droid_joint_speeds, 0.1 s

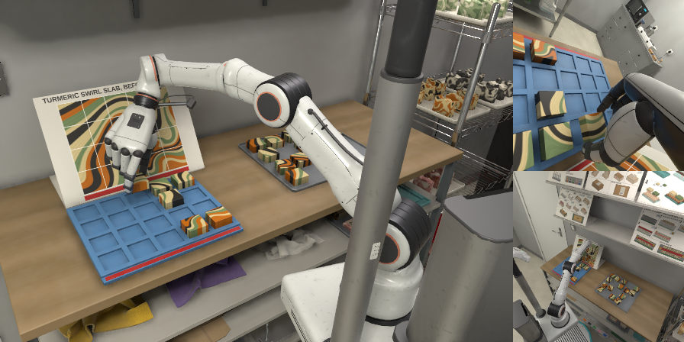R joints -33 49 51 1 111 -161, 544 471 76, 8 15 -99, -88 48 0, 43, tips 21 22 176, 21 110 178, 9 62 94, -14 59 84, -31 58 76. Torso joints 461. Base. Camera -507 507 724, 80 -29 -52, -32 -95 4

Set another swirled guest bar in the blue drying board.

[0.00, 0.06, 0.02, 0.01, -0.05, -0.05, 0.79, 0.000, 0.000, 0.000, 0.000, 0.000, 0.000, 0.000, 0.000, 0.000, 0.000, 0.000, 0.000, 0.000, 0.000, 0.000, -0.002, 0.000, 0.000, 0.00]
